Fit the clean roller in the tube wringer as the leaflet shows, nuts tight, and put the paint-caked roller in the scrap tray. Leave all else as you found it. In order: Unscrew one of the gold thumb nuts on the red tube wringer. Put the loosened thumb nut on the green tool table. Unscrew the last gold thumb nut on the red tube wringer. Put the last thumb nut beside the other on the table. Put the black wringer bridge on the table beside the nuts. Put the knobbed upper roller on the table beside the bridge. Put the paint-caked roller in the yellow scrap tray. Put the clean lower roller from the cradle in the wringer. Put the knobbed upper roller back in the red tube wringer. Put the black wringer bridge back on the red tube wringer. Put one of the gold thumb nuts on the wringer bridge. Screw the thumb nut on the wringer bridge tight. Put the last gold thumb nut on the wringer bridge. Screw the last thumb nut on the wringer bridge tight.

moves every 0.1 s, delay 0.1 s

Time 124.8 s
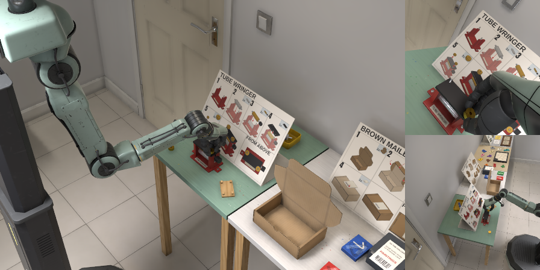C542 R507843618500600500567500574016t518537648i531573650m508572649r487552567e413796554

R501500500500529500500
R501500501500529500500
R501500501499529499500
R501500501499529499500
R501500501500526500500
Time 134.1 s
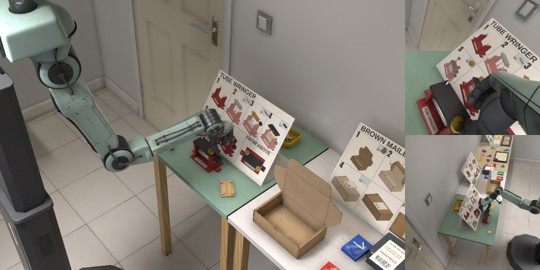C542 R512843622501600500539500592031t514534647i531585650m508585649r487548580e426792558

R485500498500496501500t504491502
R489501500t508493502
Rt509497501
Rt508501501
Rt505503500
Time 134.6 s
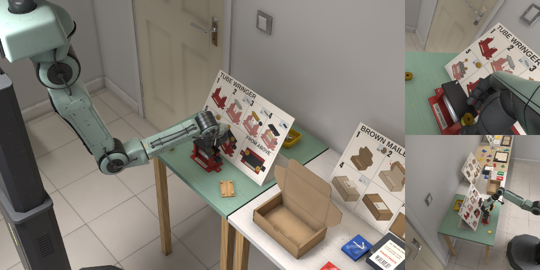C542 R508843622500600500536500593043t519522649i531585650m508585649r487548580e423793557

R500499500500498500500t504504500
R498500496500491500500t503506499
R497500494500485500500t503506499
R498501494500483500500t501505499
R499501495500480500500t498501500
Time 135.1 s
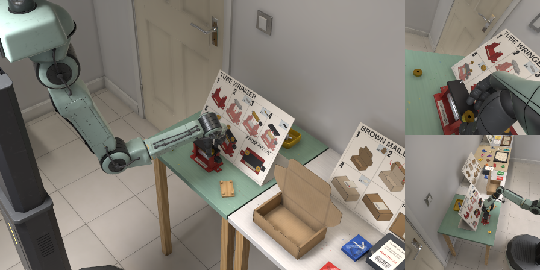C542 R507843620500600500517500599038t523528648i531585650m508585649r487548580e427792557

R500501497499471500500t497500500
R500500499499462501500
R500500500500458501500
R501500501500457501500t499499500
R500499500499472501500
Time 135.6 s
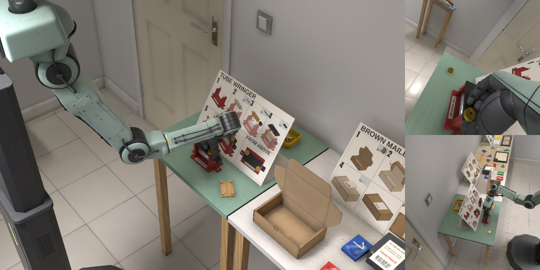C542 R507844619501600501450500587038t520528648i531585650m508585649r487548580e446784564

R499499500499490501500
hold
R500499500500500500500
hold
Rt500501500i500499500m500499500
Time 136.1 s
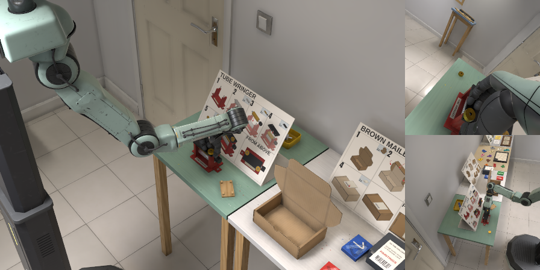C542 R507843619500600500442500582038t519527648i531585650m508585649r487548580e449782566

Rt500504500i500495500m500496500
hold
Rt500504500i500495500m500496500
Rt500503500i500495500m500496500
Rt500503500i500495500m500496500
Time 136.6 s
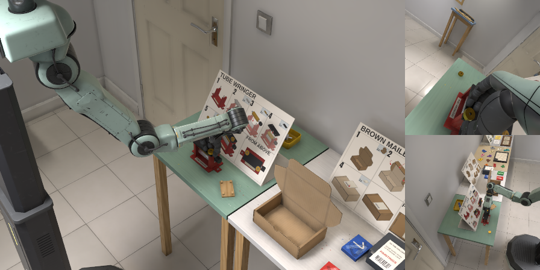C542 R507843619500600500443500582028t520532648i531578650m508580649r487548580e449782566

Rt500503500i500495500m500496500
Rt500504500i500495500m500496500
Rt500504500i500497500m500496500
Rt500499500i500500499m500496500
Ri499500499m500496500
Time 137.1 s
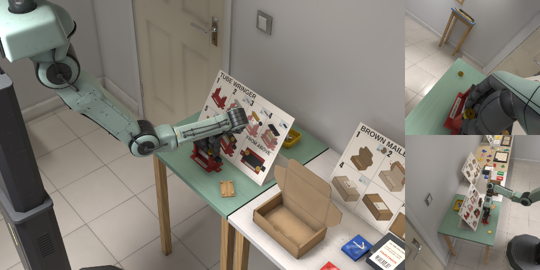C542 R507843619500600500443500582020t520535649i531574650m508574650r487548580e449782566

Rm500496501
Rt500505499i499498499m500499499
Rt501518496i499492498m500494497r500500497
R500500499500502500500t502522494i499490497m500492495r500500496
R500500500500517500500t502522493i499489497m500491496
R499500500500535500500t503522492i498488496m499490495r500500496
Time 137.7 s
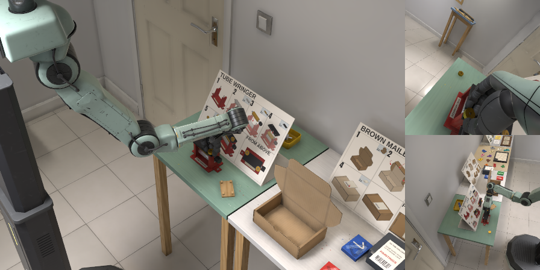C542 R507844619500600500446500584016t519537648i531574650m508571649r487548577e446783564

R499500500500543500500t503524492i497487496
R499500500500543499500t504528490i497485495m499488495r500500497
R499500501500540499500t505531488i497483494m500487494r500501497
R499500501501537499500t506532487r500501497
R499500501501535499500r500501497
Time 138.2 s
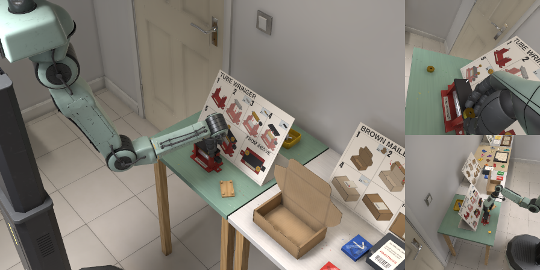C542 R507844619499600499513501599015t518538648i531573650m508570648r487549572e429792558

R499500501500533499500r500501497
R499500502500532499500
R499500502500531500500
R499499502500529500500t507532487r500502499
R500500502500528499500
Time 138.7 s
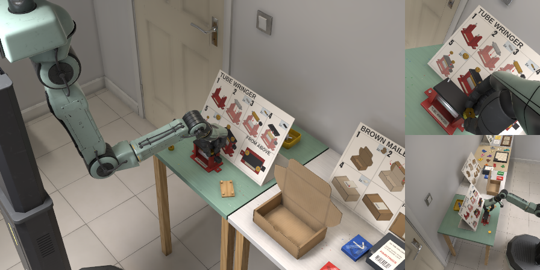C542 R507844618499600500572501569015t517538648i531573649m508570649r487550568e413796554

R500499502500528499500
R500499502500519499500t510533487
hold
hold
R500500502500512500500
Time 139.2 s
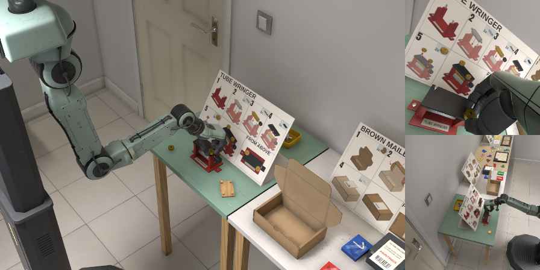C542 R507844618500600500590500543015t516537648i531572649m509571649r487552568e410796554

R500500502500524500500
R500500502499529500500t512533487
R501500502499531500500
R501500501500532500500
R501499501500525500500
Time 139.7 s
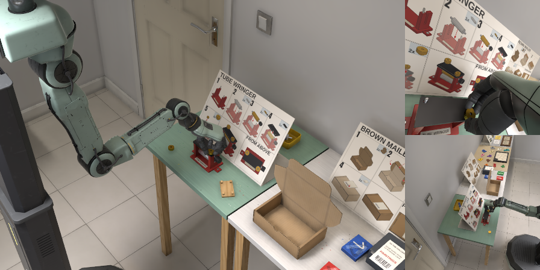C542 R507844619500600500600500498015t515538648i531571649m509572649r487552568e413795559

R501499502499513500500t514533487
hold
R501499501t516533486
hold
Rt509517495i498493497m499492497
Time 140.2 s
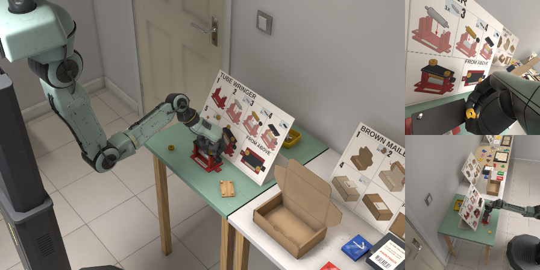C542 R507844619500600500598500481014t514538647i531571649m509572649r487552568e414795561

Rt499500500i500499500m500499500
Rt500499500i500501500m500501500
hold
Rt501500500i500501500m500501500
Ri500501500m500501500
Rt502496500i500505500m500506500r500500501
Rt505493500i499509500m500511500r500498505
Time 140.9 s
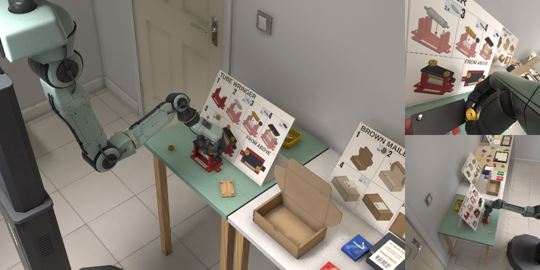C542 R507844619500600500598500481020t513535648i532573649m508574650r487552568e414795561

Rt507490500i499510500m500512500r500497508
Rt504495500m500506500r500497508
Rr500499506
Rt500501501i500502501r500499504
R500500500500492500500r500500503
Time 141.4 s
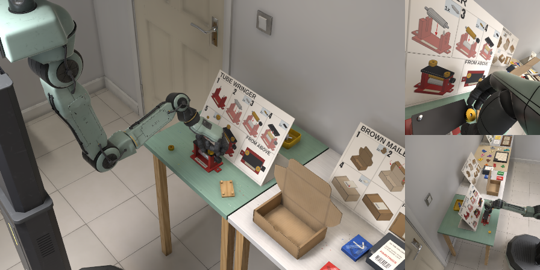C542 R507844619500600500598500481039t519527648i531584649m508585649r487549577e414795561

R500500500500480500500
R500500499501472500500
R499500499501470500500
R500500500500471500500
R500500500500472500500
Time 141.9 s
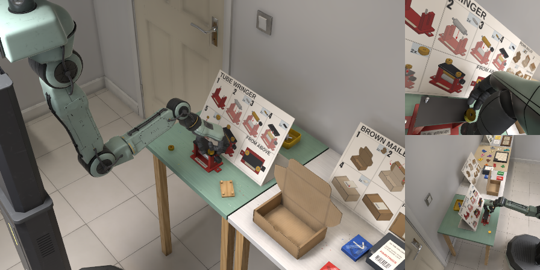C542 R507844619500600500597500523039t519527649i531585650m508585649r487549580e411796555

R501500500501472500500
R500500500501472500500
R500500499501473500500
R500500499500472500500
R500500500500471500500
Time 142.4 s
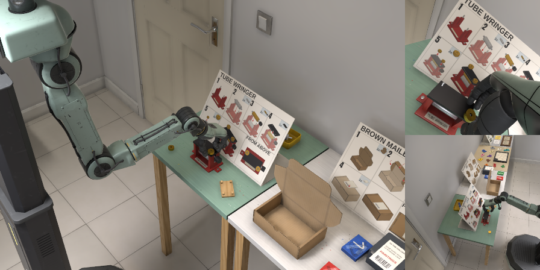C542 R507844619500600500572500569039t519527649i531585650m508585649r487549580e414795554

R500500500500471501500
R501500500500470501500
R500500500500467501500
R500500499500464501500
R500500500500472501500
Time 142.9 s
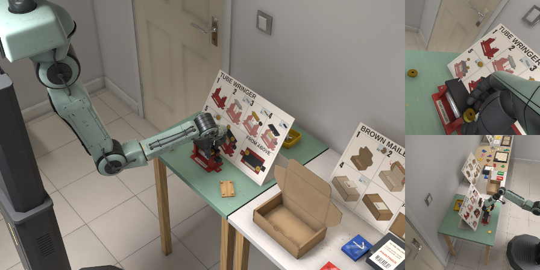C542 R507844619500600500520500598039t519527649i531585650m508585649r487549580e428792557

R501500500500487501500
hold
R499500500500500500500
hold
hold
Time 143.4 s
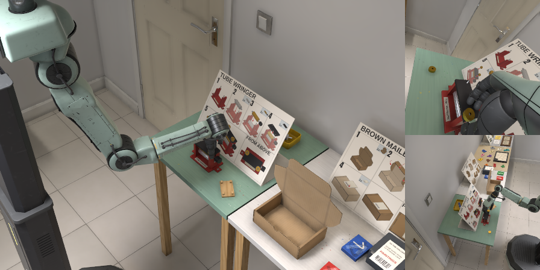C542 R507844619500600500501500600039t519527649i531585650m508585649r487549580e431791558

Rt500504500i500495500m500497501
R500500500t500506500i500494500m500496501
Rt500506500i500494500m500495500
Rt500505500i500494500m500494500
Rt500505500i500494500m500494500
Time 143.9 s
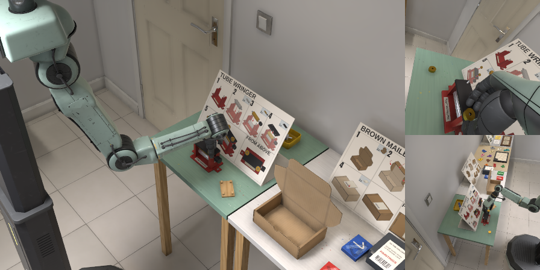C542 R507844619500600500502500600028t519533649i531579650m508580650r487549580e431791558

Rt500505500i500494500m500494500
Rt500500499i500494500m500494500
Rm500494499
Ri500499499m500494499
Rt501508498i499495498m500497498
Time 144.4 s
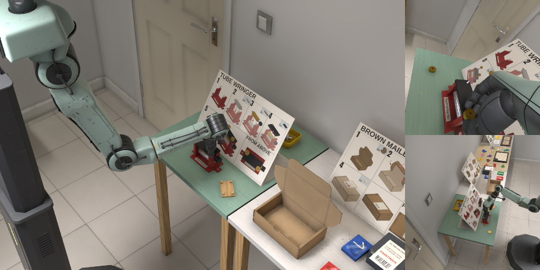C542 R507844619500600500502500600020t519533649i531572651m508572650r487549580e431791558

Rt502522494i498490496m499493496r500500497
Rt503528492i498486496m499490495r500500496
R500499499500508500500
R500499500500523500500r500500497
R500500501500533500500t504524492i496486495r500500497
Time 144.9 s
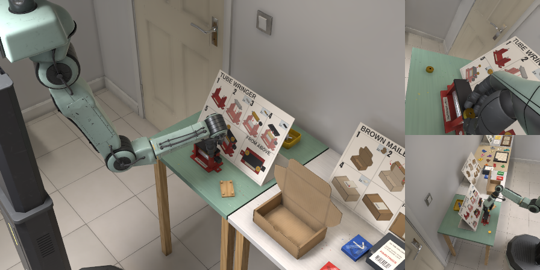C542 R507844619500600500517500598015t517537648i532571650m508570649r487549575e427792557

R500500501500534499500t506526491i496486494m499490495r500500497
R500500500500532499500t510529490i496485494m499488495r500500497
R500500500500531500500t512532488i496483493m499485493r500501497
R500499501500530500500t513534487i496482493r500501497
R500499501499528499500r500501497
